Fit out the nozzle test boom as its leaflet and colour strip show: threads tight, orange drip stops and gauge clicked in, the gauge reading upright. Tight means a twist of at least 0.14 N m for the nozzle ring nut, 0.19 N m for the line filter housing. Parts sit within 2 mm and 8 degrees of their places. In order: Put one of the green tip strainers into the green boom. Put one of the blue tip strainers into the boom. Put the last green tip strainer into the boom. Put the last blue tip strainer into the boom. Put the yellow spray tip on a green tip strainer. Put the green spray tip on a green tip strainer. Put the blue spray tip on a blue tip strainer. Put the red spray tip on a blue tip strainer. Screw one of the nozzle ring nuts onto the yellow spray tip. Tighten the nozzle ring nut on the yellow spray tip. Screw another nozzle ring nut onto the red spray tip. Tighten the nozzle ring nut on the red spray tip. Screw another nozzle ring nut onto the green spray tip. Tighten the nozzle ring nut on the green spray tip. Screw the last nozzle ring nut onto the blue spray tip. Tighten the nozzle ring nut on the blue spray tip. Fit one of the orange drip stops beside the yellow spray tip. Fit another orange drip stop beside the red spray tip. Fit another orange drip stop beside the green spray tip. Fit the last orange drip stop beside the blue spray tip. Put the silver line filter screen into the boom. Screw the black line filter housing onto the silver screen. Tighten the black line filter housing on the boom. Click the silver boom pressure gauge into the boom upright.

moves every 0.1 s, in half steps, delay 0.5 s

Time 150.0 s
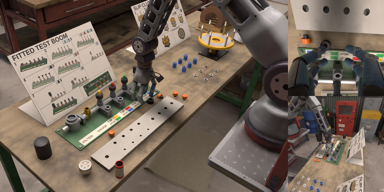C537 R506684490500600500444501417045t519469646i518530647m482530647r482470647e537538460

hold
hold
hold
R498494501501494502500
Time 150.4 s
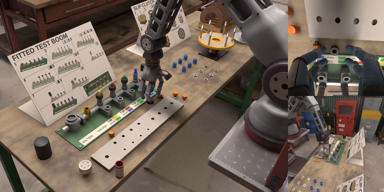C537 R514684492500600500444500417045t519469646i518530647m482530647r482470647e542536463

R496490501502488506500
R491490505505480509500
R485496507505472511500t500502500i500498500m500498500r500502500
R483502505505466511500t500501500i500499500m500499500r500501500
R483506505504466511500t500509498i500487497m500487497r500513497
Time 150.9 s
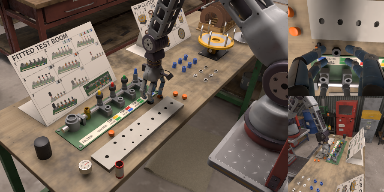C537 R514683492500600500444500417045t519469646i518530647m482530647r482470647e542535463

R487508504504474511500t500501500i500499500m500499500r500501500
R491510505502484508500t500503499i500495499m500495499r500504499
R496508501501492504500t500499501i500503501m500503501r500497501
Rt500500501r500498501
